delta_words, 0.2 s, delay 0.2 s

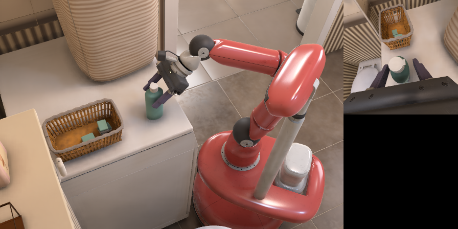R -47 1017 784, -67 68 -30, -41 0 91, 64. Camera 1973, 1 82 57, 100 -2 0

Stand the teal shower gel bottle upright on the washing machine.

R right 6 up 6 away 2 tipaway 0
